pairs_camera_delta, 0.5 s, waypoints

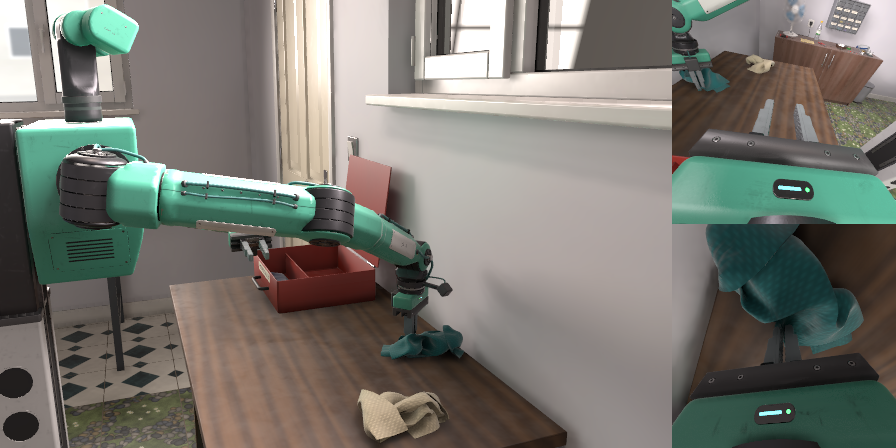R 180 274 1446, 1 97 23, -49 21 -84, 5. L -200 80 1543, 33 41 -85, -94 9 -33, 31. Base. Camera 618, -2 -97 -23

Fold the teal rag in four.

R: position x=-1 y=+0 z=-1 grip=-5 | L: position x=+0 y=+0 z=+0 rotation rx=+0.1 ry=-0.1 rz=+0.1 | base forward=+0 left=+0 turn_left=+0.0
